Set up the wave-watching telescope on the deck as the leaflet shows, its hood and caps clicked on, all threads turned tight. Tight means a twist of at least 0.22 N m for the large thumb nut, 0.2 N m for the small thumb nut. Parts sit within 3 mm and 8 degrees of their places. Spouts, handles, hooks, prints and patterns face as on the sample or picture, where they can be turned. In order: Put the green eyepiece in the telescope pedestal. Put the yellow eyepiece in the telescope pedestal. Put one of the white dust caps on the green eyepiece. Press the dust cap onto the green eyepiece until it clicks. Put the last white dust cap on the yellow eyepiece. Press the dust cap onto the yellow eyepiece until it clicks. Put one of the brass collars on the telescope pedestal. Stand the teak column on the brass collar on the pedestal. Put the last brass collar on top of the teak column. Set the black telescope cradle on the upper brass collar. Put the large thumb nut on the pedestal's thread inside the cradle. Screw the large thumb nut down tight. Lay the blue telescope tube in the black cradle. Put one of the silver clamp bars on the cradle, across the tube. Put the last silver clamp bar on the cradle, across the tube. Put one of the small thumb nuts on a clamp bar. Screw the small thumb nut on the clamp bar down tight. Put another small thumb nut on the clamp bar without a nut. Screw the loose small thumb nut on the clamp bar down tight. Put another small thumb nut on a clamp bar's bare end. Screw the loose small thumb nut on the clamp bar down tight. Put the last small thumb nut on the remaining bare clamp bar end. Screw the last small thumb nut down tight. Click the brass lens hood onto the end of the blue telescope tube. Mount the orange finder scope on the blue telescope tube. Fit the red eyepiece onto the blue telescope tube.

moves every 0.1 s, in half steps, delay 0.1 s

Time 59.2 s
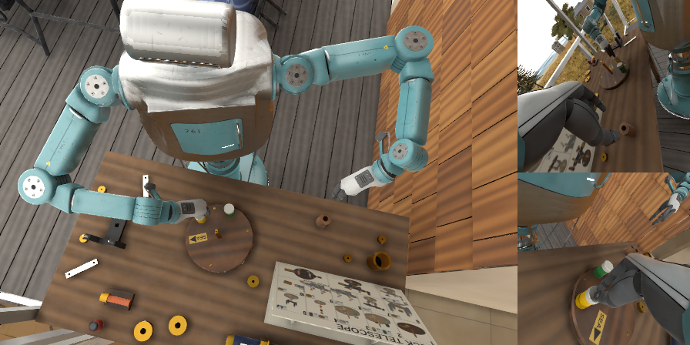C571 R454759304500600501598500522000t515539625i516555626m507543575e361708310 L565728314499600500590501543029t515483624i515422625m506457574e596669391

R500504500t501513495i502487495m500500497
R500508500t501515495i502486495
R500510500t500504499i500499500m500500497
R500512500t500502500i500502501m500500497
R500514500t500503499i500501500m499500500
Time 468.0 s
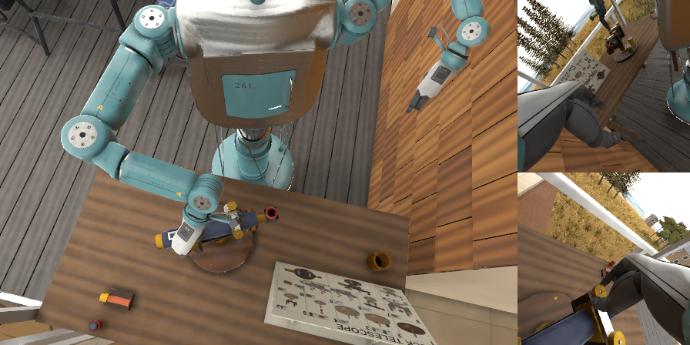C571 R457725275500600500427500432011t514528624i516564625m506545563e410666322 L616707378500600500556500583033t515486624i515420625m506456574e606633457

R502498499499590503500t500502500i500498500e577460476
R502498499498564501500t500499500i500501500e557466485
R502498499500532500500t501499500i500501500
R502498499500510500500t501498500i500502500
Rt501497500i501502500
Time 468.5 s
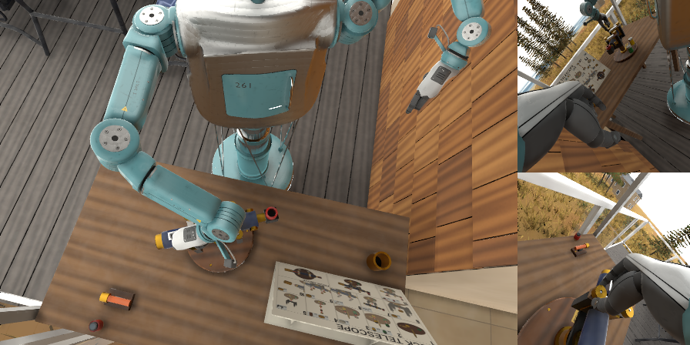C571 R457725274500600500400500492014t514527624i515566626m506545563e426659317 L616707378500600500556500583033t515486624i515420625m506456574e607632457

Rt500494500i500506500m500499503
Rt501495500i500506499m500499506
Ri499504500
Rt501499500m500500506
R500500500500488500500m500500506
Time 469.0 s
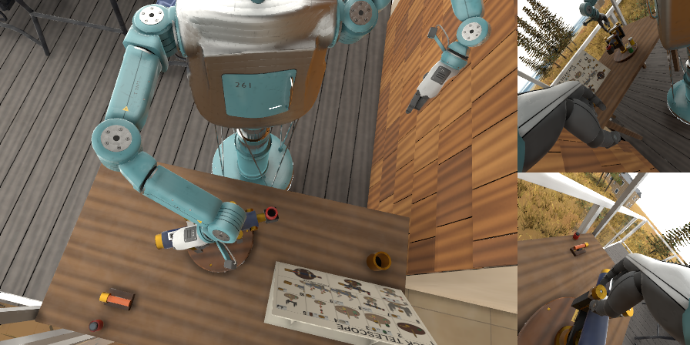C571 R458725274500600500400500492022t515521624i516572625m506544568e426659317 L616707378500600500556500583033t515486624i515420625m506456574e607632457

R500500500500472500500m500500505
R500500500500444500500m500500502
R499500498500416500500m500500501
R498500501500400500500m500500501e430470520
R498500501500396500500
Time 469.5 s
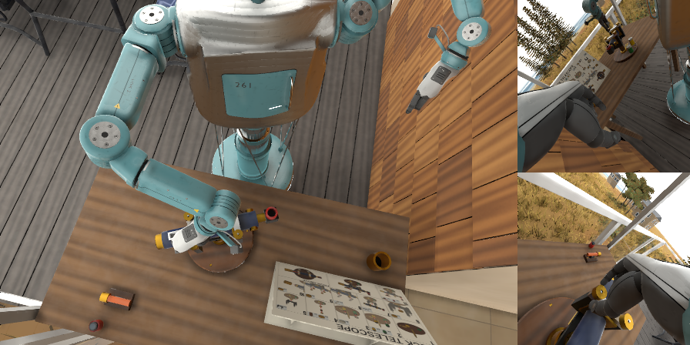C571 R458725274499600500410499457023t515521624i515573626m506543573e419657318 L616707378500600500556500583033t515486624i515420625m506456574e607632457

R500500500502394499500
R500500500502394499500
R500500500500396500500e423492543
R500500500500396500500
R500500500502398499500e444492541
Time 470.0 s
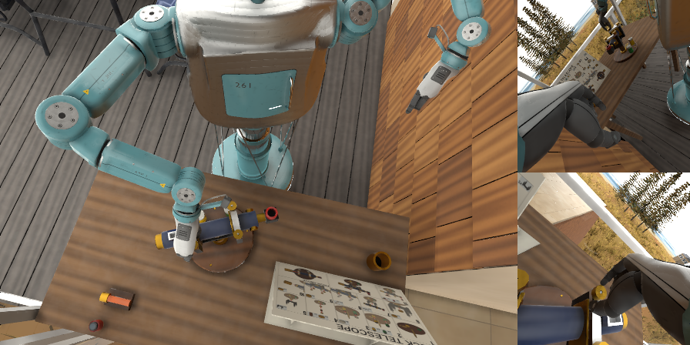C571 R457725274499600500482500402023t515521624i515573626m506543574e399652327 L616707378500600500556500583033t515486624i515420625m506456574e607633457

R498498501502402499500
R497500499502414499500e480474520 Le501500502
R499500498499428498500
R500498496499438498500
R499500498500440500500
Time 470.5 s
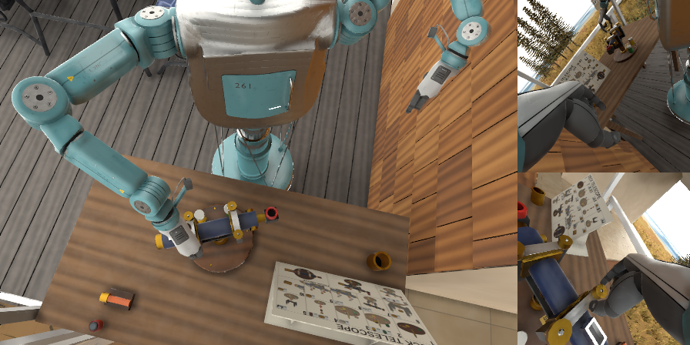C571 R457725275499600500559501419023t515521624i515573626m506543574e390648334 L616707378500600500556500583033t515486624i515420625m506456574e606633457

R500498496500438500500e494542501
R502500499500434500500e495572498
R498502501500432500500e504574494
R498502501500420500500
R500500500500404500500t500502500i500496499
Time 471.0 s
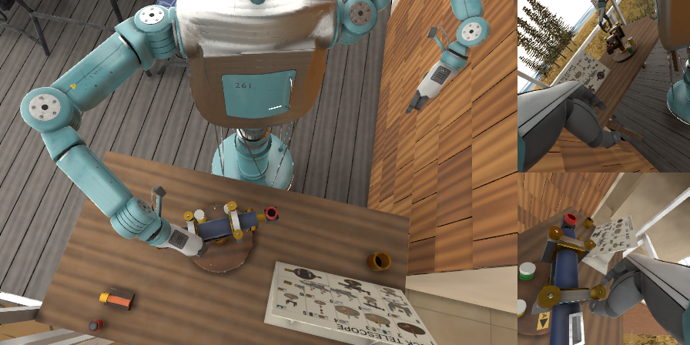C571 R457725274499600500592501462023t515521624i515573626m506543574e390659334 L616707378500600500556500583033t515486624i515420625m506456574e607633457

R503500501500394500500t500507500i500494499
R503500501500396500500t500510500i500494500
R503500501500410500500t500504500
R500500500501430502500t500503500i500496500e579498467
R500500500499478503500t500501500i500498500
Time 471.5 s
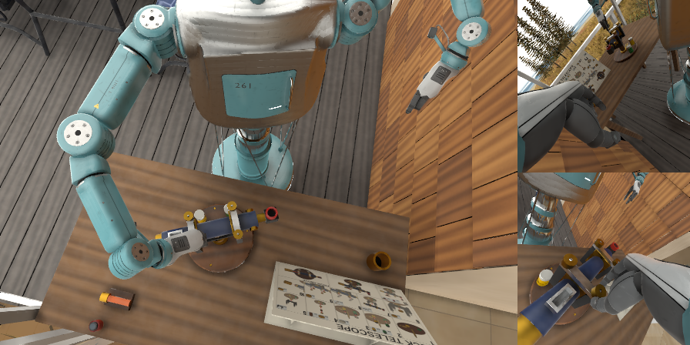C571 R457725274501600500590499544013t515527624i515567626m506543574e407667323 L616707378500600500556500583033t515486624i515420625m506456574e607633457

R499498498499530503500t501508498i501492498m500500499
R497500499499574503500t501514496i502487496m500500497
R497500499498600501500t501517495i502485495e404484550
R498500501498610501500t502516495i502485495m500500497
R498500501500608500500i502484495m500500497e429456547
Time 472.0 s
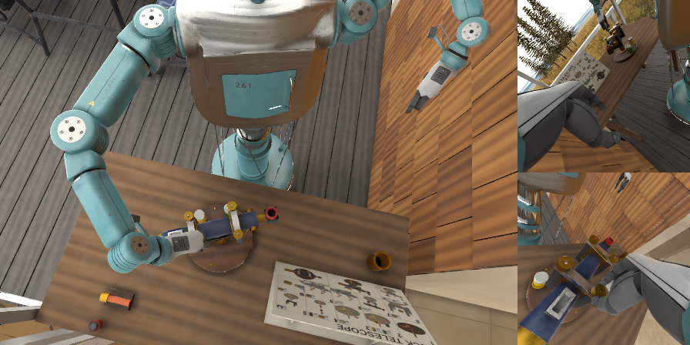C571 R458725274499600500599501516010t515529624i516565625m506544572e400665327 L616707378500600500556500583033t515486624i515420625m506456574e607633457

R500500500499594498500t502516496m500500497e456440533
R500498500499576498500m500500497e481430517
R500498500497564499500
R500500500500562500500t503516495m500500497
R501500502499562498500
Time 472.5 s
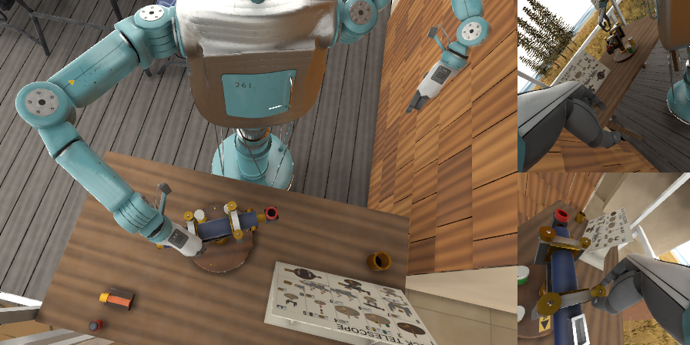C571 R457725274499600500581501442010t515529624i515564625m507544567e390651334 L616707378500600500556500583033t515486624i515420625m506456574e607633457

R501500502499562498500m500500497
R501500502500562500500
R500500500500570500500
R502500499500590500500m500501498e527510477
R502498499500608500500
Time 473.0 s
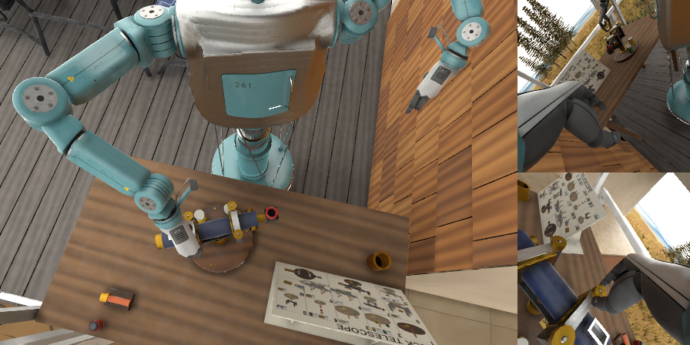C571 R457725274499600500538500408010t515529624i515565625m507544564e391649333 L616707378500600500556500583033t515486624i515420625m506456574e607633457

R502498499498616501500e570510451
R502500499498616501500 Le497502499
R502498499498616501500
R502498499500618500500
R502498499500618500500e592524465
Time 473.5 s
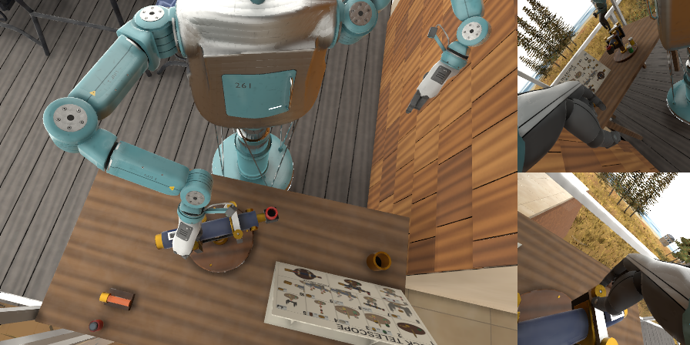C571 R457725274500600500445500417011t514528624i515564625m507545562e408651323 L616707378500600500556500583033t515486624i515420625m506456574e607632457

R502498499501612502500t503511497i502490497
R502498499501592502500t501503500i501498500
R502498499500566500500t501499500i500501500
R502498499502536499500t501499500i500501500
R501500502t501498500i499501500
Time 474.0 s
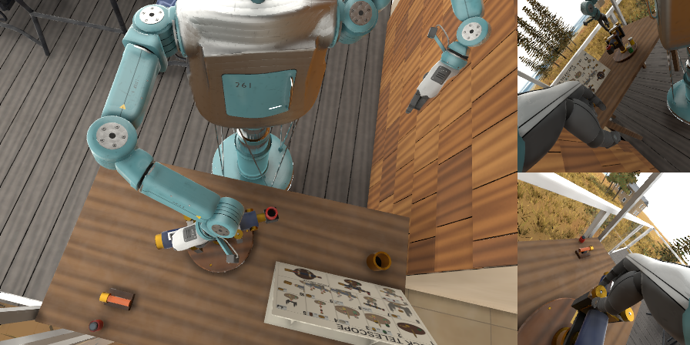C571 R457725274500600499401499487013t513527624i515566625m507545562e425657317 L616707378500600500556500583033t515486624i515420625m506456574e607632457

Rt501498500i500502500
Rt501495500i500506500m500499503
Rt501495500i500506500m500499507
Ri500504500m500499509
hold
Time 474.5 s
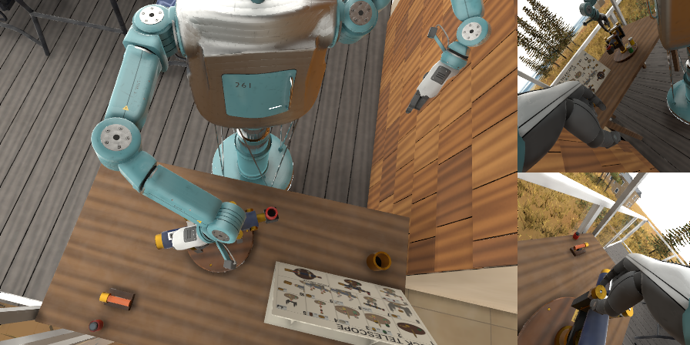C571 R458725274500600500400500493020t515523624i515572625m507544565e427658317 L616707378500600500556500583033t515486624i515420625m506456574e607632457

R500500500500490500500m500500505
R500502500500474500500
R500502500500446500500e468482506
R500500500500418500500
R498500501500400500500e430470520
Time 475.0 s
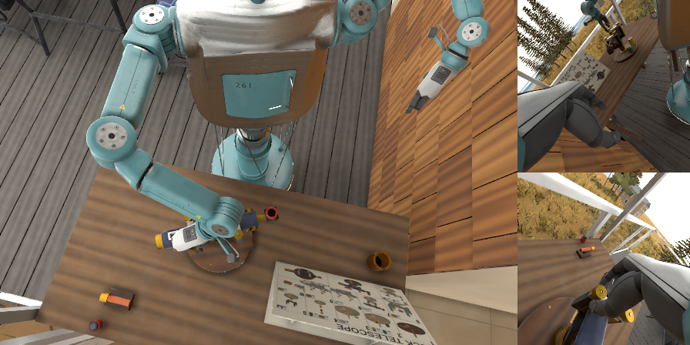C571 R458725274500600500404500474022t515521624i515573625m507543573e423657317 L616707378500600500556500583033t515486624i515420625m506456574e607633457

R498498501500396500500
R500500500500396500500m499500501
R500500500500396500500e417488540
R500500500502396499500
R500500500502396499500e430492545
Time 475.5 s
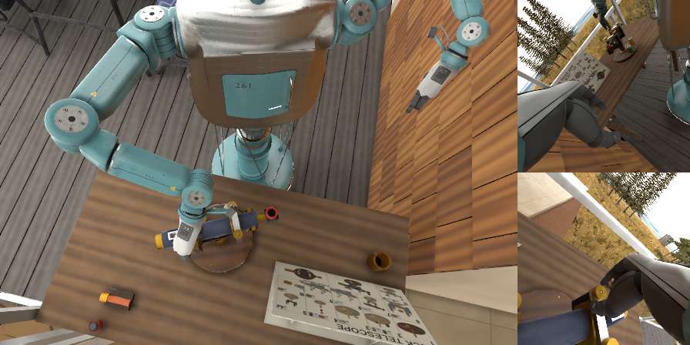C571 R458725274499600500462499408022t515521624i515573625m506543574e404651324 L616707378500600500556500583033t515486624i515420625m506456574e606633457

R500498500500398500500
R498500501500402500500e457482532
R498502501502412499500
R499500498502428499500e495474509 Le502500499
R500498496499440498500
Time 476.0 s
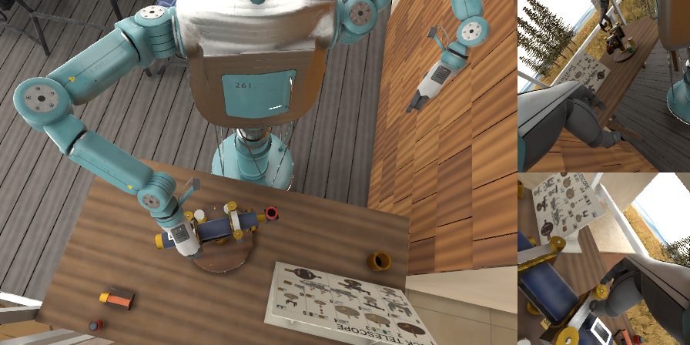C571 R457725275499600500547501412022t515521624i515573625m506543574e391648334 L616707378500600500556500583033t515486624i515420625m506456574e607633457

R500498496499444498500e494512501
R499500498500440500500e486552504
R500502500501436502500e491570500
R500500500500432500500e502570495
R500500500500424500500e519566485
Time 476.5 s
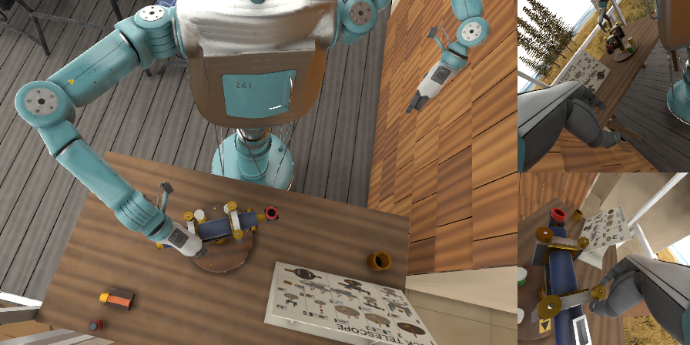C571 R457725274499600500585501448022t515521624i515573625m506543574e389654334 L616707378500600500556500583033t515486624i515420625m506456574e607633457

R501500502500408500500i500499500
R501502502500398500500t500506500i500494500
R502500499500394500500t500507500i500492500
R502500499500404500500t500505499i500495499m500500499
R502498499500422500500t500501500i500498500m500501500
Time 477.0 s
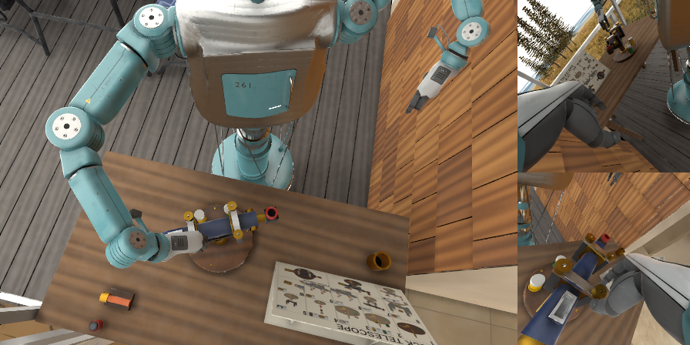C571 R457725274500600500597500525016t515525624i515569626m506543574e402666326 L616707378500600500556500583033t515486624i515420625m506456574e607633457

R500498500501464502500t500503500i500496500
R500500500499514503500i500495499e483490506
R497500499499562503500t501511498i501489497m500500497
R496500502499594503500t501516495i502485495
R498500501498608501500t502515495m500500497e405482556
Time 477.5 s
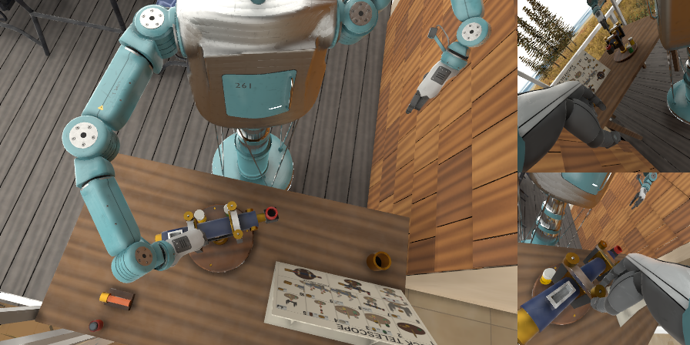C571 R458725274500600500592500539012t514527624i516564625m506544573e406666324 L616707378500600500556500583033t515486624i515420625m506456574e607633457

R498500501497610499500t503516496i502484495m500500497e422464550
R500500500499600498500m500500497e448444536
R500498500499584498500m500500497e474436520
R498500501499570498500m500500497
R498500501499562498500e498454505
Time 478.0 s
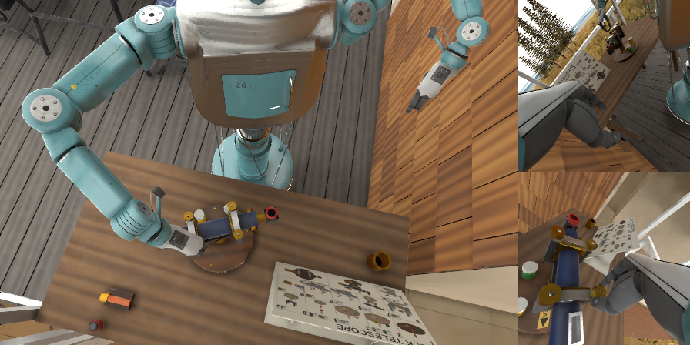C571 R458725274499600500588501453011t514528624i515564625m506544568e390656334 L616707378500600500556500583033t515486624i515420625m506456574e607633457

R499500503500562500500t503516495m500500497
R501500502500564500500
R501500502500566500500m500500497
R501500502500570500500
R500500500500586500500
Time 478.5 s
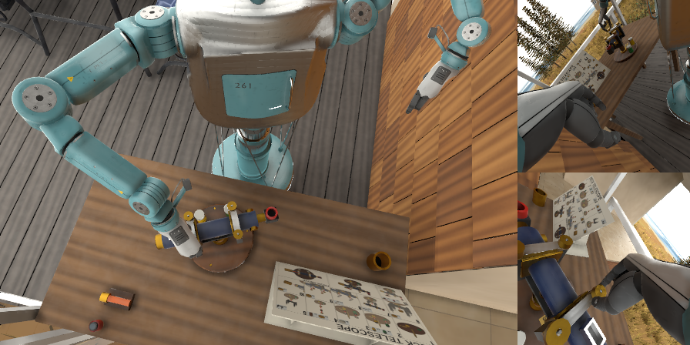C571 R457725274499600500550501414010t514529624i515564625m506544564e390649334 L616707378500600500556500583033t515486624i515420625m506456574e607633457

R502500499498604501500e547508463
R502500499498616501500
R502498499498618501500e586506448
R502498499498618501500
R502498499500618500500e590520457
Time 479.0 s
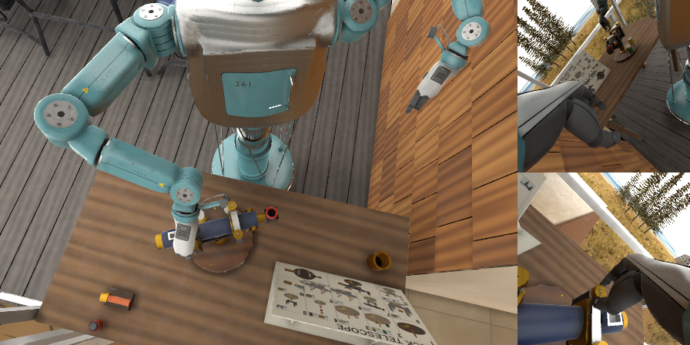C571 R457725274500600500464500407011t514528624i515564625m506544563e403652325 L616707378500600500556500583033t515486624i515420625m506456574e607632457

R502498499500618500500
R502498499501612502500t504511497i502489497m500501500e584526473
R503498501501594502500t501503499i500497499m500501500
R503498501500570500500t501500500i500501500m500499500e552508490
R503500501502538499500t501499500i500501500m500499500
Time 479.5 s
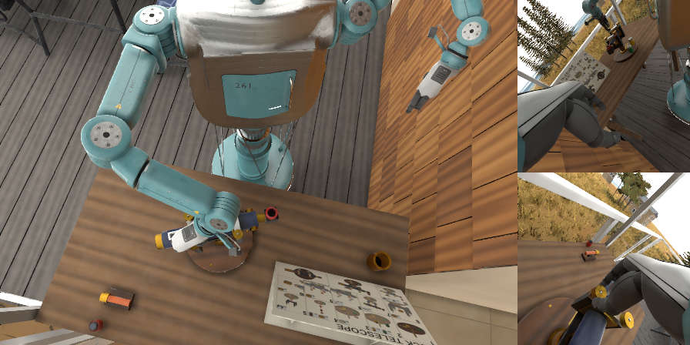C571 R457725274499600499403499476012t513528624i515564625m506545563e423658317 L616707378500600500556500583033t515486624i515420625m506456574e606633457

Rt501498500i500501500
Rt500497500i500502500
R501500502500500500500t500494500i500506500m500500502
Rt501495501i500507500m500500506
Ri500504500
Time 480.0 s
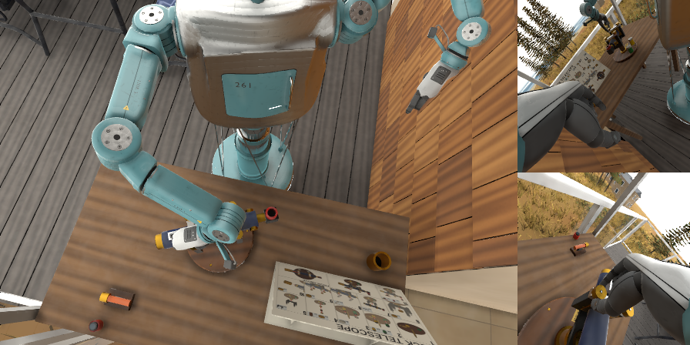C571 R458725274500600500400500493017t513524624i515568625m506544563e427658317 L616707378500600500556500583033t515486624i515420625m506456574e607633457

Rm500500506
R500500500500490500500t501500500m500500506
R500500500500476500500
R498500501500450500500m500500502
R498500501500420500500m500500501e450472511
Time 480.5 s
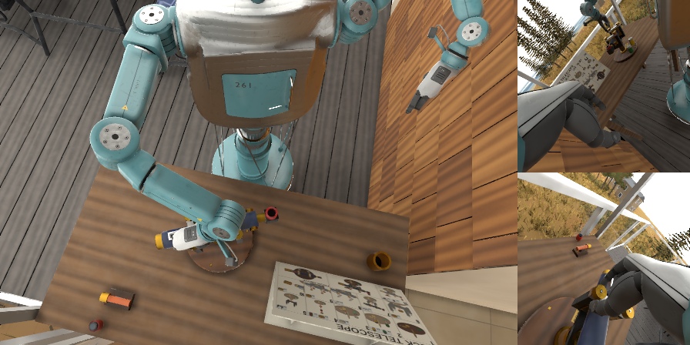C571 R458725274500600500401499485022t515521625i515573625m506543573e425657317 L616707378500600500556500583033t515486624i515420625m506456574e607633457

R498500501500402500500
R500500500502396499500
R500500500503396501500
R500500500500396500500e421484538
R500500500500396500500
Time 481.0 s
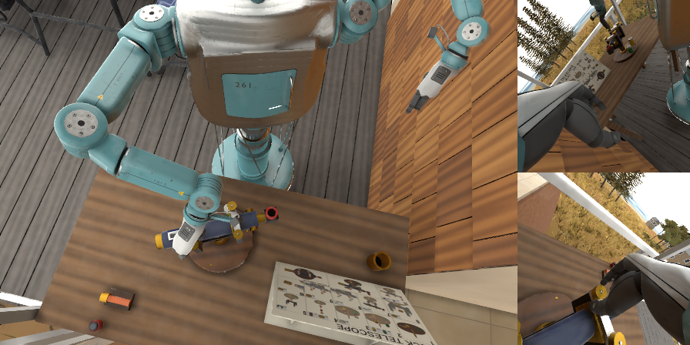C571 R458725274499600500444500417022t515521625i515573625m506543574e408652322 L616707378500600500556500583033t515486624i515420625m506456574e607633457

R500500500502396499500
R498500501502398499500e436492544
R498500501502402499500
R500500500500412500500e477476521 Le498500501
R499500498499426498500
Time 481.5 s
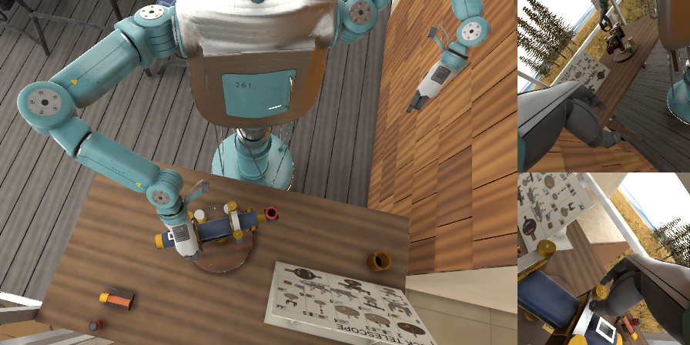C571 R457725275499600501531501405022t515521625i515573625m506543574e392649333 L616707378500600500556500583033t515486624i515420625m506456574e607633457

R498498496499438498500
R498498496500442500500e496508502
R501500497500440500500e490542502
R500502500500438500500e489570500
R501502502500434500500e498574496
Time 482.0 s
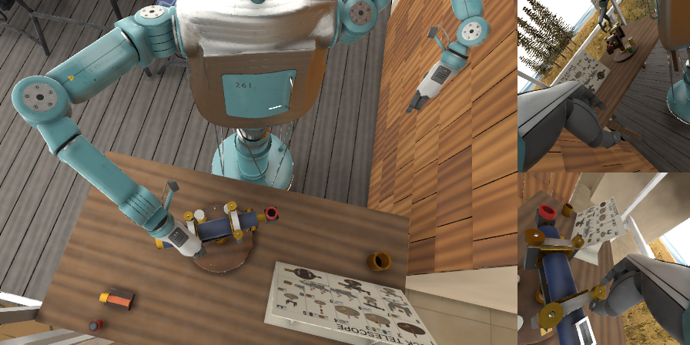C571 R457725274499600500578501438022t515521625i515573625m506543574e390649334 L616707378500600500556500583033t515486624i515420625m506456574e607633457

R500500500500424500500e518568486
R500500500500410500500
R500500500500398500500t500506500i500494500
R502500499500394500500i500490500
R503500501500402500500i500495500
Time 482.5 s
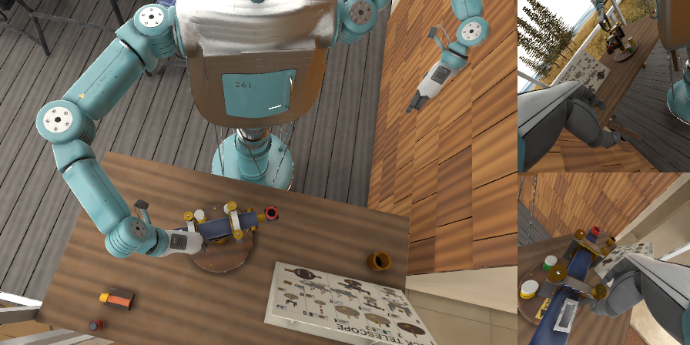C571 R457725274499600500600501505021t515522625i515572625m506543574e397665329 L616707378500600500556500583033t515486624i515420625m506456574e607633457

R503500501501420502500t500505500i500494500
R500498500t500500499i500498500
R500500500499510503500t501506498i501492498e488492503
R497500499499558503500t501513496i502487496m500500497
R496500500498592501500t502518495i503483494
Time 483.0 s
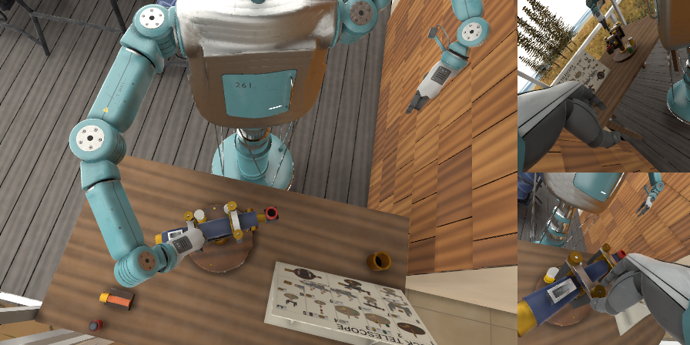C571 R458725274500600500586500551013t515526624i515565626m506543574e410667322 L616707378500600500556500583033t515486624i515420625m506456574e607633457

R496500500498608501500m500500497e403480557
R498498501500610500500m500500497
R498498501499602498500m500500497e447442537
R499498503499584498500m500500497e468430526
R499498503499570498500m500500497
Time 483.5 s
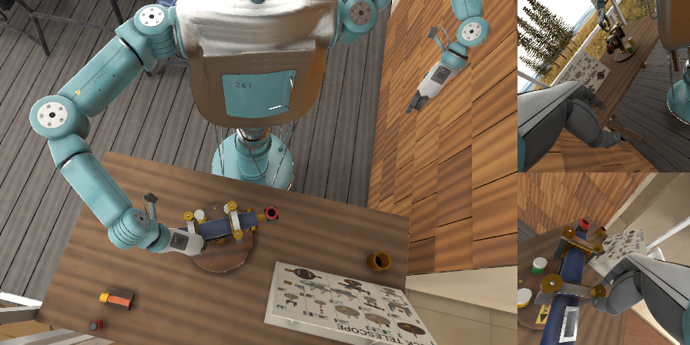C571 R458725274498600500595502468010t514528624i516564625m506543569e391660333 L616707378500600500556500583033t515486624i515420625m506456574e607633457

R499498503499562498500
R500498504497562499500t504516496m500500497e503460501
R502498504500562500500
R502498504500564500500
R502500504500568500500t505515496m500501498
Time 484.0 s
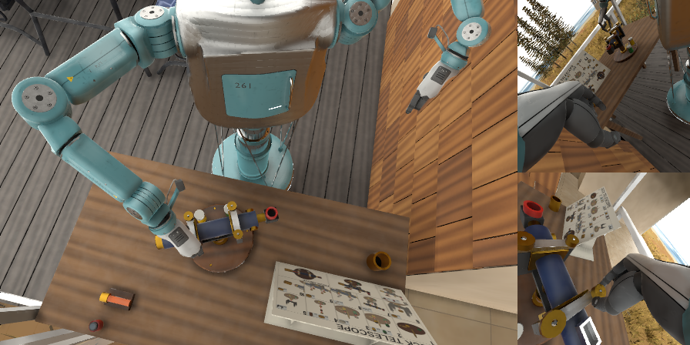C571 R457725274499600500562501421010t514529624i516564625m506543565e390648334 L616707378500600500556500583033t515486624i515420625m506456574e607633457

R503498503497584499500
R503498501497602499500e545512464
R504498500497612499500
R504498500498616501500
R504498500498616501500e590510451
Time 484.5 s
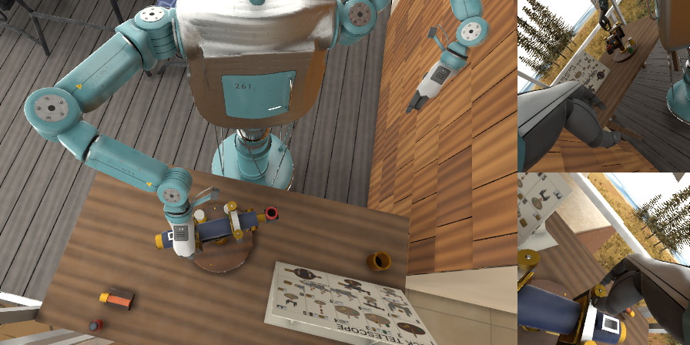C571 R457726274500600501488501401011t515529624i516564625m506544563e397651328 L616707378500600500556500583033t515486624i515420625m506456574e606633457

R504498498498616501500
R504498498498616501500e593520463
R504498498498614501500t503513497i501487496m500501500
R504498498499598503500t501505499i500495499m500501500
R504498498499576503500t500499500i500501500m500499500e559508489
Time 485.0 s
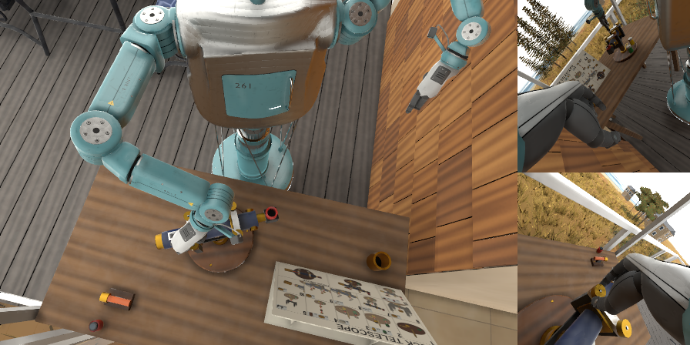C571 R457726275500600501409501458011t515528624i515564625m506545563e419656318 L616707378500600500556500583033t515486624i515420625m506456574e606633457

R503498497498544501500i501501500m500499500
R501498497t501498500i501501500
Rt501498500i501501500
Rt500495500i500504500m500500501
Rt500495500i499506500m500499506
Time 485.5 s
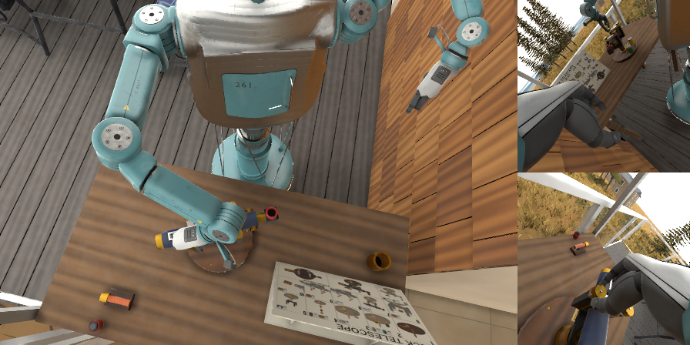C571 R458725275500600500400500493015t515526624i516567626m507544563e427658317 L616707378500600500556500583033t515486624i515420625m506456574e607633457

Rm500498507
Ri500502500m500499507
R500500500500494500500m500501506
R500500500500480500500
R500500500500456500500
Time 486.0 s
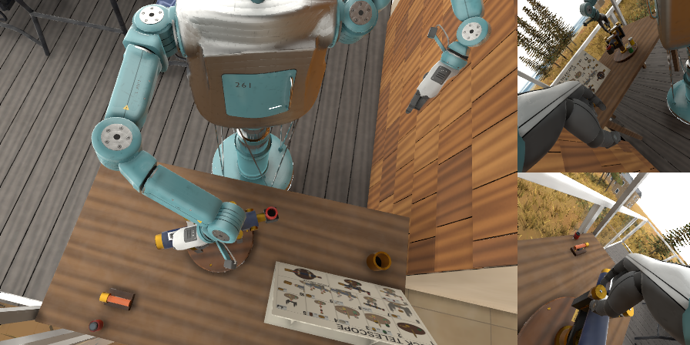C571 R458725274500600500400500492021t515522624i515573626m507542570e427658317 L616707378500600500556500583033t515486624i515420625m506456574e607633457

R500500500500426500500m500500501e452476511
R498500501500404500500
R498500501500396500500
R500500500500396500500e422478531
R500500500500396500500
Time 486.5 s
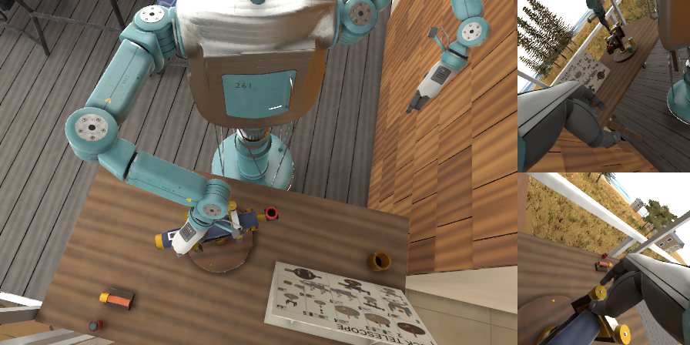C571 R457725274500600500427499432022t515521624i516573626m507543574e413653320 L616707378500600500556500583033t515486624i515420625m506456574e607633457

R500500500502396499500
R500500500502396499500e426494544
R498500501500398500500
R500500500500400500500e451486537
R500500500502408499500
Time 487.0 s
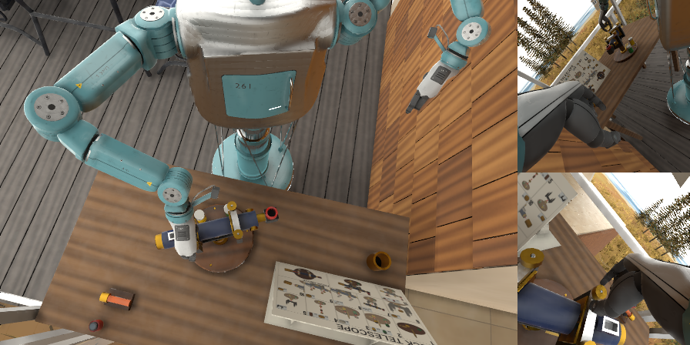C571 R458725275499600500511500401022t515521624i516573626m507543574e394650330 L616707378500600500556500583033t515486624i515420625m506456574e606633457

R499500498502424499500e494470511 Le502498499
R499500498501438497500
R498498496499444498500e500502500
R500498496498444501500e490536502 Le500502500
R499500498500440500500e487566501
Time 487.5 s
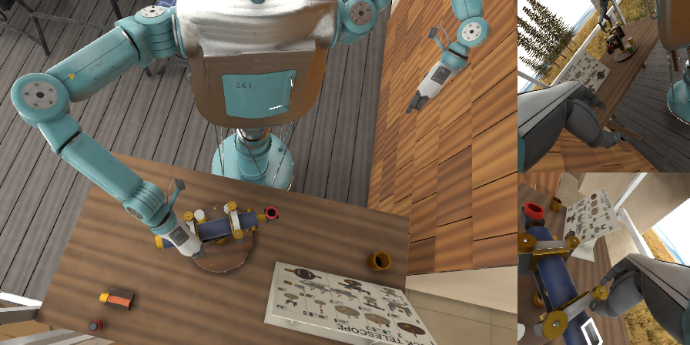C571 R458725275500600500566501425022t515521624i516573626m507543574e391646334 L616707378500600500556500583033t515486624i515420625m506456574e607633457

R500502500500436500500e495572498
R501502502500432500500e507570492
R500500500500418500500
R498500501500402500500t500503500i499496500
R502500499500394500500t500508500i499494500
